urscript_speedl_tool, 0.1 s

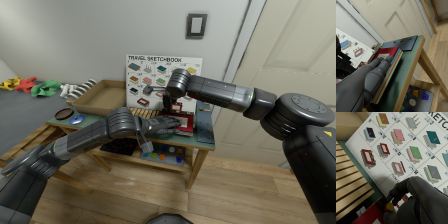R -8 376 432, -4 100 -1, -18 0 98, 20, tips 14 29 124, 24 64 125, 6 64 125, -10 41 66, -22 40 59. L -29 425 285, 9 99 8, -77 12 -62, 30, tips 56 -104 75, 27 -143 97, 4 -153 102, -18 -145 98, -40 -123 85. Base. Head 4 33. Camera 1257, -1 68 73, 100 1 0

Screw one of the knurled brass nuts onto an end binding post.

speedl(in_tool([-0.003, -0.004, 0.001, -0.01, -0.03, -1.61]), a=5) # right
rq_move(203) # right
set_thumb([0.000, 0.000, 0.000]) # right
set_index([0.000, 0.000, 0.000]) # right
set_middle([0.000, 0.000, 0.000]) # right
set_ring([0.000, 0.000, 0.000]) # right
set_little([0.000, 0.000, 0.000]) # right
speedl(in_tool([0.000, 0.000, 0.000, 0.00, 0.00, 0.00]), a=5) # left
rq_move(216) # left
set_thumb([0.000, 0.000, 0.000]) # left
set_index([0.000, 0.000, 0.000]) # left
set_middle([0.000, 0.000, 0.000]) # left
set_ring([0.000, 0.000, 0.000]) # left
set_little([0.000, 0.000, 0.000]) # left
set_base([0.000, 0.000, 0.00])
set_head([0.00, 0.00])
